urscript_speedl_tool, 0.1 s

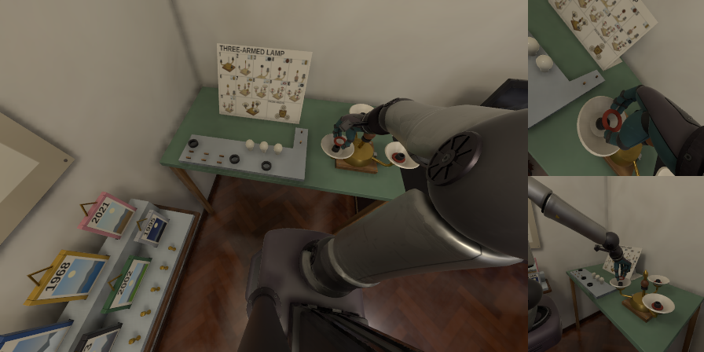R 281 491 434, 2 100 0, -17 0 99, 40, tips 15 19 124, 24 73 125, 6 73 125, -10 42 56, -22 41 51. Base. Camera 1427, 0 87 50, 100 0 0

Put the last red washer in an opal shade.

speedl(in_tool([0.003, -0.001, 0.080, 0.00, 0.00, 0.00]), a=5)
rq_move(189)
set_thumb([0.000, 0.000, 0.000])
set_index([0.000, 0.000, 0.000])
set_middle([0.000, 0.000, 0.000])
set_ring([0.000, 0.000, 0.000])
set_little([0.000, 0.000, 0.000])
set_base([0.000, 0.000, 0.00])
